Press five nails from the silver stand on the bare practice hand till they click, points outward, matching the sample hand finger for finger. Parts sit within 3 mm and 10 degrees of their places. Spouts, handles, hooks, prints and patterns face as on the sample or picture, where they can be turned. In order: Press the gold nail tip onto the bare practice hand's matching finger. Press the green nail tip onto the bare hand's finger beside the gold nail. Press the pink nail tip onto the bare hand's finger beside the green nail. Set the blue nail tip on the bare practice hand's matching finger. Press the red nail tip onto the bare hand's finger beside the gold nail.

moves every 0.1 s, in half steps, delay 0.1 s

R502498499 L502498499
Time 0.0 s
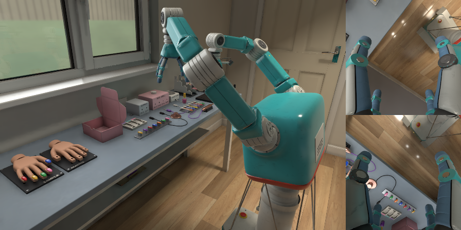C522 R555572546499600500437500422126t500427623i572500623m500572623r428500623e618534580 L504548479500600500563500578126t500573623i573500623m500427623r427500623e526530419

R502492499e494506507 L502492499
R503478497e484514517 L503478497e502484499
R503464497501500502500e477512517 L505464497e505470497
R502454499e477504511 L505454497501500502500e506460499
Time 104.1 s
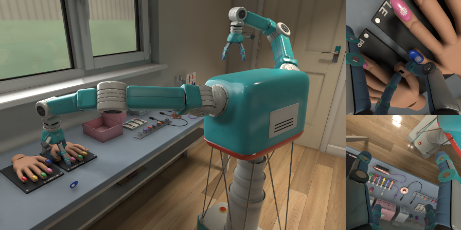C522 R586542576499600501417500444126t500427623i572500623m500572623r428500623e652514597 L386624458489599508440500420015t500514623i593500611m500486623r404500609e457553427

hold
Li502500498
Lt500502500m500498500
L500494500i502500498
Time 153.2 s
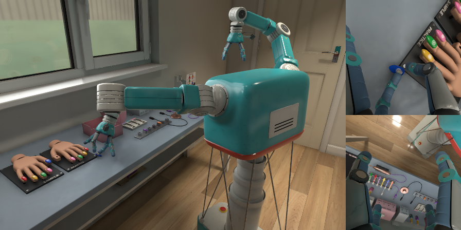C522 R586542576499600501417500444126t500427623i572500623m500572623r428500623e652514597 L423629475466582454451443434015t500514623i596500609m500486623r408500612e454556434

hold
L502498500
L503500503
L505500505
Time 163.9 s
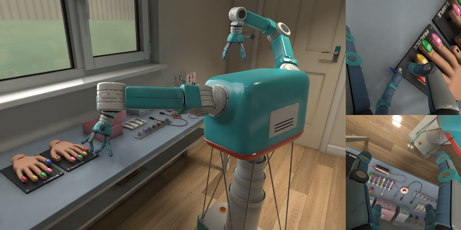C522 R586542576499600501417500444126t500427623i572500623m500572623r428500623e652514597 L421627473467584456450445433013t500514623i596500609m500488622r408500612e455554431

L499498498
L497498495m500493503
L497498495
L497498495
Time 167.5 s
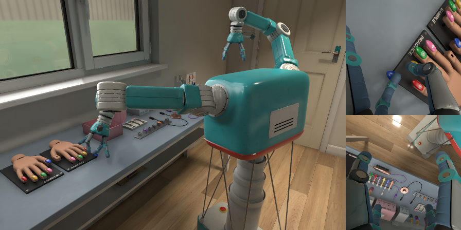C522 R586542576499600501417500444126t500427623i572500623m500572623r428500623e652514597 L419627469466582454451443434016t500514623i596500609m500485624r407500611e456554430

L499498498r497500497
L499498498500502500500m500498501r498500498
L499498498
L499498498500502500500r497500497
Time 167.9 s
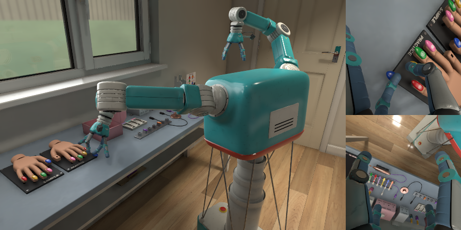C522 R586542576499600501417500444126t500427623i572500623m500572623r428500623e652514597 L418627469465582455450443435016t500514623i596500609m500485624r407500611e456553430

L499498498500502500500m500498500
Lm500499500
L500496498r496500496
hold
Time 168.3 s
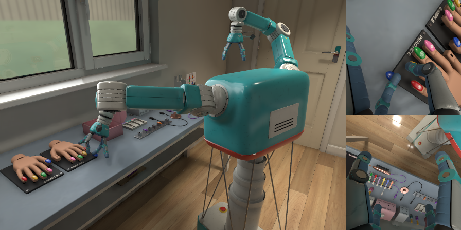C522 R586542576499600501417500444126t500427623i572500623m500572623r428500623e652514597 L418627469465582455450443435016t500514623i596500609m500484624r407500611e456553429

Lm500501500r495500495
Lr497500498
Lm500502499r498500498
Lr497500497
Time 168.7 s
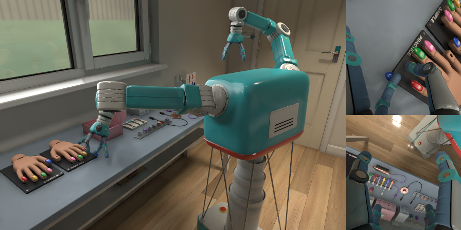C522 R586542576499600501417500444126t500427623i572500623m500572623r428500623e652514597 L418626469465582455450443435016t500514623i596500609m500485624r405500610e456553429

L500496500r498500498
L502494500
L502492500
L500490498
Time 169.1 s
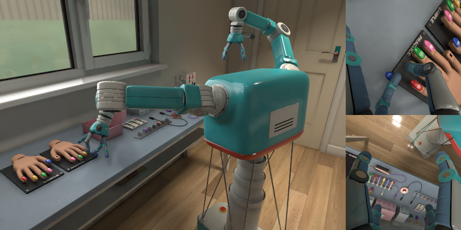C522 R586542576499600501417500444126t500427623i572500623m500572623r428500623e652514597 L418626469465582455450443435015t500514623i596500609m500486623r404500608e456553429

L500488498502500499500
L502486500509500496500
L503486503516502494500
L505490503523502491500
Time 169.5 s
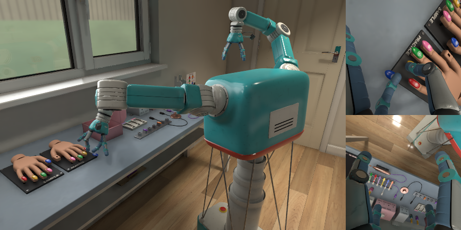C522 R586542576499600501417500444126t500427623i572500623m500572623r428500623e652514597 L418624470467585459448447433015t500514623i596500609m500486623r404500608e457551428

L505494503527500490500
L503496505530500489500
L505500505532500487500
L505502505530500489500
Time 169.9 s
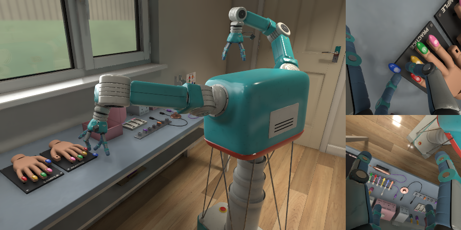C522 R586542576499600501417500444126t500427623i572500623m500572623r428500623e652514597 L420623471474594478444466424015t500514623i596500609m500486623r404500608e460546422

L503504503527502490500
L503506503520502493500
L501506502514500495500
L502504500
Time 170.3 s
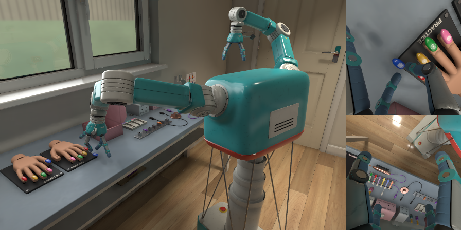C522 R586542576499600501417500444126t500427623i572500623m500572623r428500623e652514597 L421625473480598495442484420015t500514623i596500609m500486623r404500608e463543418

hold
hold
hold
L500500498505500497500t500504500m500497500
L499502498510500494500
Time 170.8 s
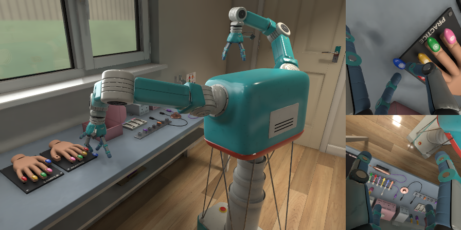C522 R586542576499600501417500444126t500427623i572500623m500572623r428500623e652514597 L421626473481598497442486420015t500514623i596500609m500486623r404500608e464543417

L499504496510500492500t500503500
L499508496510500492500
L499512498507500496500
L500514500m500499500
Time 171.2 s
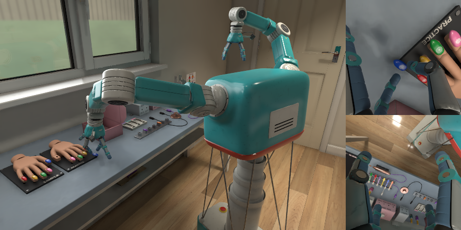C522 R586542576499600501417500444126t500427623i572500623m500572623r428500623e652514597 L420627472486599504442495419021t500518623i596500609m500483623r404500608e464542416

L502510500
L500506498
L500502498
L500500500
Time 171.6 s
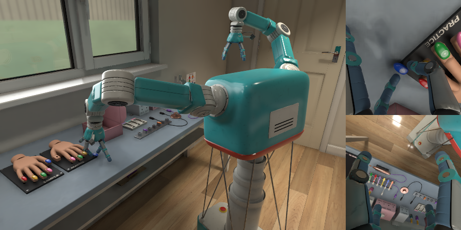C522 R586542576499600501417500444126t500427623i572500623m500572623r428500623e652514597 L420630472487599505442496419022t500518623i596500609m500483623r404500608e464543417

hold
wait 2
L500498498t500497499m500503499r501500501
L500500498t500490496i498500501m500513494r503500503
Lt500483491i496500503m500523487r505500504
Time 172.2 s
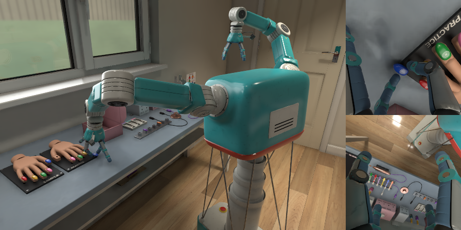C522 R586542576499600501417500444126t500427623i572500623m500572623r428500623e652514597 L420630472486599505442496419019t500516623i596500609m500484622r404500608e464543417

L502500500t500482489i494500505m500525483r505500504
Lt500507503i503500497m500492505r498500498
Lt500511506i504500496m500486508
L500504498t500513506m500484508
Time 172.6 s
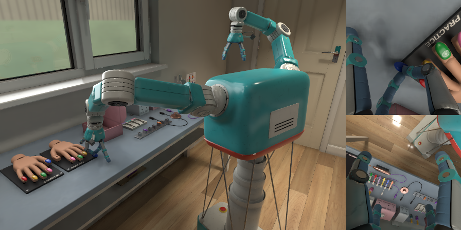C522 R586542576499600501417500444126t500427623i572500623m500572623r428500623e652514597 L420630473486599505442496419003t500509620i590500614m500493619r407500611e464543417

Lt500508504i503500497m500491504
Lt500503501m500499500
L499496498m500502499
L499492498m500503499
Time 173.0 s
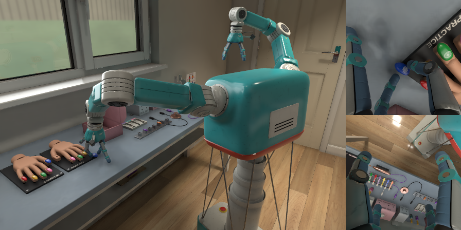C522 R586542576499600501417500444126t500427623i572500623m500572623r428500623e652514597 L421631473486599505442496419023t500518624i590500614m500482624r404500609e464543417

L500488498t500500499m500502499
L502486500
L506486499t500498499
L508488500
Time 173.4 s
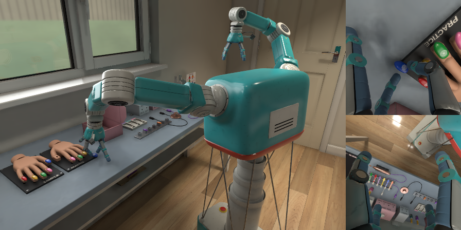C522 R586542576499600501417500444126t500427623i572500623m500572623r428500623e652514597 L421629472486599505442496419020t500518623i590500614m500484623r404500608e464542417

L508492500
L506494499
L504496499
hold
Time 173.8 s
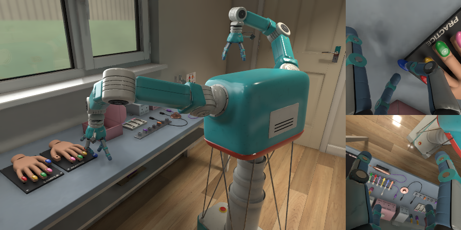C522 R586542576499600501417500444126t500427623i572500623m500572623r428500623e652514597 L422628472486599505442496419019t500516623i590500614m500484623r404500608e465541416

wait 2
L501498502
L503498505
L502498507
L501500504
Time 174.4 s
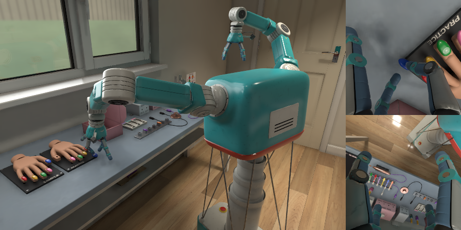C522 R586542576499600501417500444126t500427623i572500623m500572623r428500623e652514597 L422628473486599505442496419019t500516623i590500614m500484623r404500608e465542416

L501502502
L502502500
L500502500
L500502498
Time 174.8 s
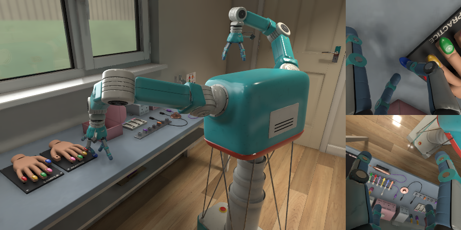C522 R586542576499600501417500444126t500427623i572500623m500572623r428500623e652514597 L422628474486599505442496419019t500516623i590500614m500484623r404500608e464542416

hold
hold
hold
hold
L501498502
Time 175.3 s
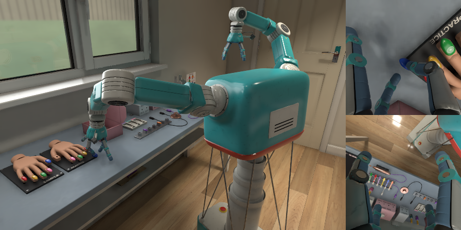C522 R586542576499600501417500444126t500427623i572500623m500572623r428500623e652514597 L422629474486599505442496419019t500516623i590500614m500484623r404500608e464542417

hold
L501498502
L501498502
L503498505
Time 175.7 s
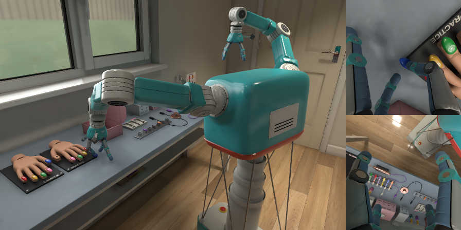C522 R586542576499600501417500444126t500427623i572500623m500572623r428500623e652514597 L423629474486599505442496419019t500516623i590500614m500484623r404500608e464543417

hold
L503498503
L503498503
hold
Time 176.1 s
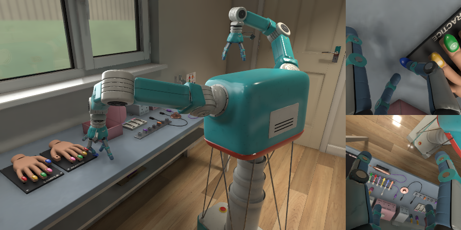C522 R586542576499600501417500444126t500427623i572500623m500572623r428500623e652514597 L423629475486599505442496419019t500516623i590500614m500484623r404500608e464543417

Lt500499500
hold
hold
L502498500
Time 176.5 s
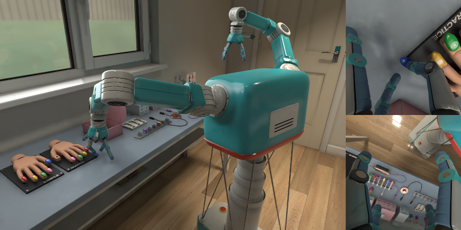C522 R586542576499600501417500444126t500427623i572500623m500572623r428500623e652514597 L423629475486599505442496419019t500517623i590500614m500484623r404500608e464543417

Lt500498500
L500498502
hold
hold
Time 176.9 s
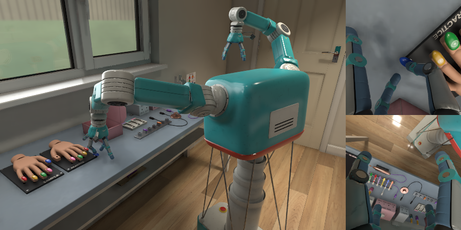C522 R586542576499600501417500444126t500427623i572500623m500572623r428500623e652514597 L423628476486599505442496419017t500515623i590500614m500484623r404500608e464543417

hold
Lt500501501
hold
hold
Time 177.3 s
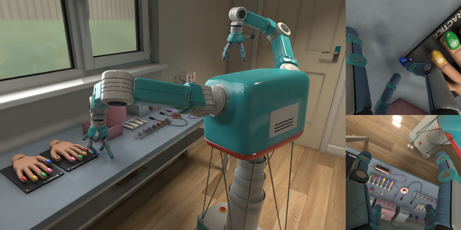C522 R586542576499600501417500444126t500427623i572500623m500572623r428500623e652514597 L423628476486599505442496419017t500515623i590500614m500484623r404500608e464543417

L499500496t500501500
hold
L497500495
L498498493
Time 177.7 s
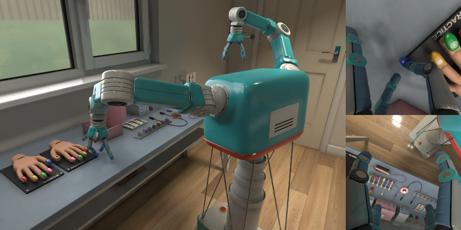C522 R586542576499600501417500444126t500427623i572500623m500572623r428500623e652514597 L423629475486599505442496419018t500516624i590500614m500484623r404500608e464543417

L498498493
L498496493
L497494495
L497492497500498498500
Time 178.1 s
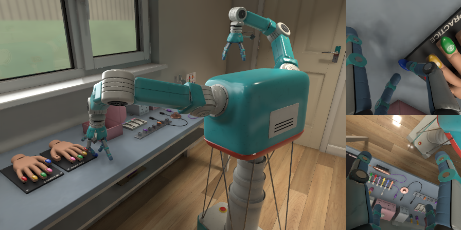C522 R586542576499600501417500444126t500427623i572500623m500572623r428500623e652514597 L422629474487599505442496419018t500516623i590500614m500484623r404500608e464543417

L498490501498496493500
L501492506494494490500
L502494511493492488500
L502496511492492490500
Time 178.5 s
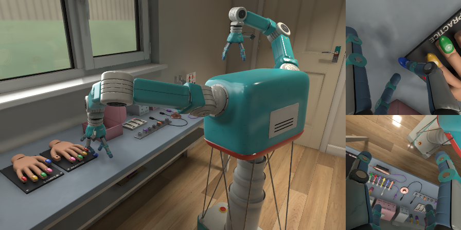C522 R586542576499600501417500444126t500427623i572500623m500572623r428500623e652514597 L422628475492600502444497417018t500516623i590500614m500484623r404500608e463544418

L502496509492494490500
L502498507496496493500
hold
hold
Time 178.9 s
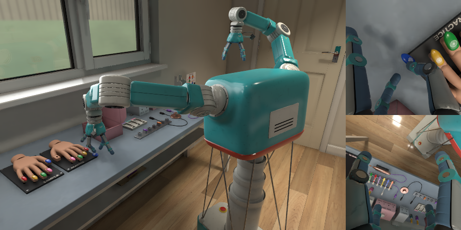C522 R586542576499600501417500444126t500427623i572500623m500572623r428500623e652514597 L422627477498600497447497415018t500516623i590500614m500484623r404500608e460547421

L500498498
L500500498
hold
L502500499
hold
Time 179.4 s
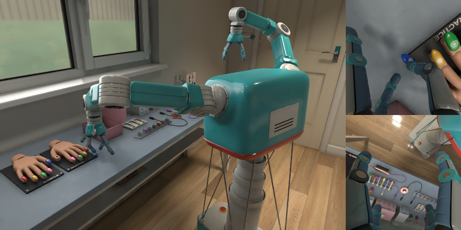C522 R586542576499600501417500444126t500427623i572500623m500572623r428500623e652514597 L422628477498600497448497415018t500516623i590500614m500484623r404500608e460547421

hold
hold
L500498500
L500500500
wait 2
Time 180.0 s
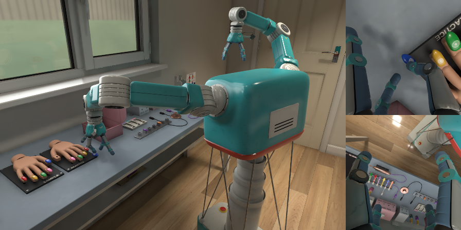C522 R586542576499600501417500444126t500427623i572500623m500572623r428500623e652514597 L423628477498600497448497415018t500516623i590500614m500484623r404500608e460547422

hold
L502500500
L503500503
hold
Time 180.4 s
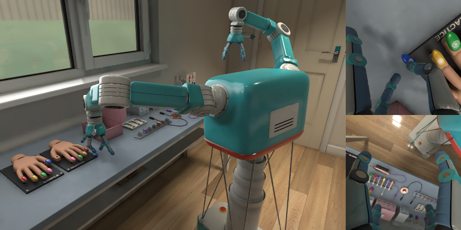C522 R586542576499600501417500444126t500427623i572500623m500572623r428500623e652514597 L423628477498600497448497415018t500515623i590500614m500484623r404500608e460547422

L501500502t500501500
L501502502
hold
hold
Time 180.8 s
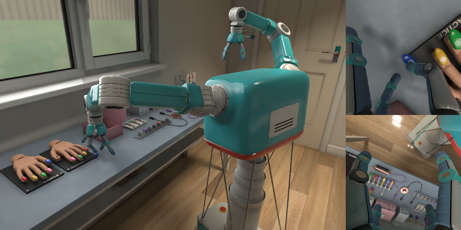C522 R586542576499600501417500444126t500427623i572500623m500572623r428500623e652514597 L423628478498600497448497415017t500515623i590500614m500484623r404500608e460548422

Lt500502501
hold
hold
L502498500t500502501
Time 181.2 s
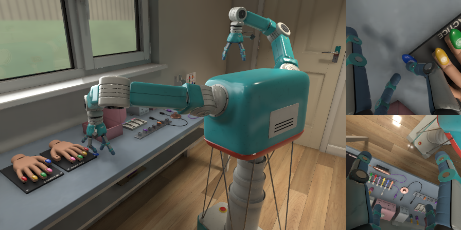C522 R586542576499600501417500444126t500427623i572500623m500572623r428500623e652514597 L423629478498600497448497415018t500515623i590500614m500484623r404500608e460548422

L502496500
L500494498t500502501
L500490498
L499488498501500502500t500499500
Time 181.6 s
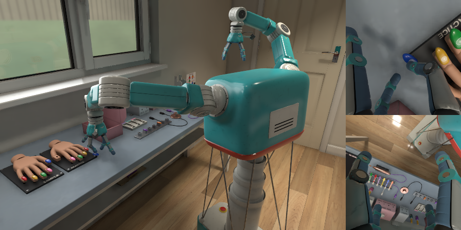C522 R586542576499600501417500444126t500427623i572500623m500572623r428500623e652514597 L423628478498600497448497415019t500517623i590500614m500484623r404500608e460547422

L498488493503498505500
L495490488504498507500
L491494486506498510500
L492496484507496512500
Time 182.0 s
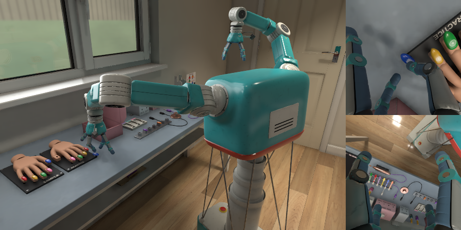C522 R586542576499600501417500444126t500427623i572500623m500572623r428500623e652514597 L422626477495600499448497414018t500516623i590500614m500484623r404500608e461546420

L493498486507496512500
L495500488504498507500
L498500493503500505500
L499498496501500502500
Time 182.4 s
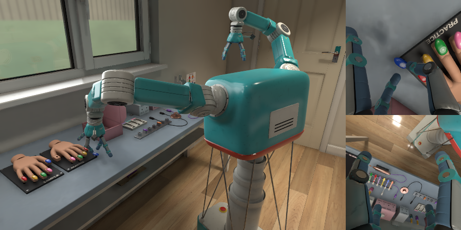C522 R586542576499600501417500444126t500427623i572500623m500572623r428500623e652514597 L420626474487599503451497413018t500516623i590500614m500484623r404500608e464543417

L500498498
hold
hold
hold
